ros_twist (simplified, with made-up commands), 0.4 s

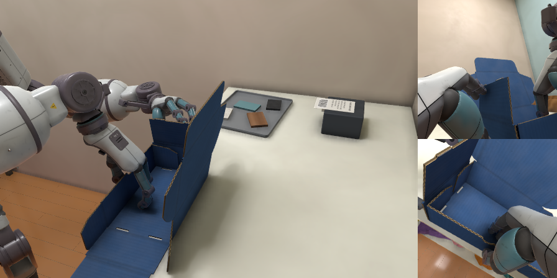R 474 355 844, -27 -15 -95, 84 44 -31, 44, tips 25 64 147, 30 130 153, 4 127 154. L 452 538 885, 77 -39 -50, -61 -22 -76, 119, tips 22 13 152, 30 -131 153, 5 -131 154. Base. Camera 1113 106 1370, -65 54 -53, 66 75 -5

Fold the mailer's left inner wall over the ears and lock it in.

right_twist: {linear: {x: 0.000, y: 0.000, z: 0.000}, angular: {x: 0.00, y: 0.00, z: 0.00}}
right_gripper: {position: 0.029}
right_thumb: {thumb_x: 0.000, thumb_y: 0.000, thumb_z: 0.000}
right_index: {index_x: 0.000, index_y: 0.000, index_z: 0.000}
right_middle: {middle_x: 0.000, middle_y: 0.000, middle_z: 0.000}
left_twist: {linear: {x: -0.007, y: 0.001, z: 0.002}, angular: {x: 0.68, y: 0.18, z: -0.08}}
left_gripper: {position: 0.119}
left_thumb: {thumb_x: 0.000, thumb_y: 0.000, thumb_z: 0.000}
left_index: {index_x: 0.000, index_y: 0.000, index_z: 0.000}
left_middle: {middle_x: 0.000, middle_y: 0.000, middle_z: 0.000}
cmd_vel: {linear: {x: 0.000, y: 0.000}, angular: {z: 0.000}}
